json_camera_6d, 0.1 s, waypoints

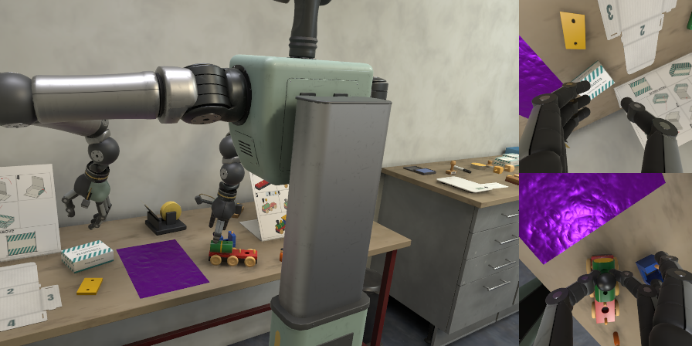R -143 211 1330, -25 90 35, -3 -36 93, 9, tips 0 -15 143, 23 78 145, 0 12 146, -23 78 145. L -502 123 1148, -43 78 46, -90 -35 -25, 45, tips 0 32 144, 23 -31 146, 0 -30 146, -23 -30 146. Base. Camera 669, 7 -96 -28
{"right": {"position": [-0.143, 0.211, 1.330], "rotation": [-0.968, -0.222, -0.119, -0.031, -0.364, 0.931], "gripper": 0.009, "thumb": [0.000, -0.015, 0.143], "index": [0.023, 0.078, 0.145], "middle": [0.000, 0.012, 0.146], "ring": [-0.023, 0.078, 0.145]}, "left": {"position": [-0.502, 0.123, 1.148], "rotation": [0.039, 0.524, -0.851, -0.904, -0.345, -0.253], "gripper": 0.045, "thumb": [0.000, 0.032, 0.144], "index": [0.023, -0.031, 0.146], "middle": [0.000, -0.030, 0.146], "ring": [-0.023, -0.030, 0.146]}, "base": [0.000, 0.000, 0.000]}

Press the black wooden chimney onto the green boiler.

{"right": {"position": [-0.143, 0.211, 1.330], "rotation": [-0.966, -0.229, -0.120, -0.030, -0.363, 0.931], "gripper": 0.010, "thumb": [0.000, -0.016, 0.143], "index": [0.023, 0.078, 0.145], "middle": [0.000, 0.013, 0.146], "ring": [-0.023, 0.078, 0.145]}, "left": {"position": [-0.502, 0.123, 1.148], "rotation": [0.039, 0.524, -0.851, -0.904, -0.345, -0.253], "gripper": 0.045, "thumb": [0.000, 0.033, 0.144], "index": [0.023, -0.030, 0.146], "middle": [0.000, -0.031, 0.146], "ring": [-0.023, -0.030, 0.146]}, "base": [0.000, 0.000, 0.000]}
